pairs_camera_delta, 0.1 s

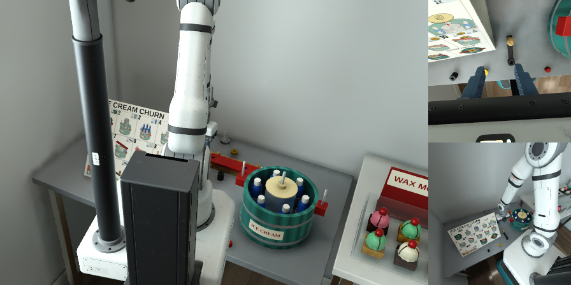R -53 31 1439, -5 80 59, 91 28 -30, 46. Base. Camera 1852, 6 -80 -59

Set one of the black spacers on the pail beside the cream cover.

position x=-54 y=+7 z=+7 rotation rx=+0.1 ry=+0.0 rz=+0.9
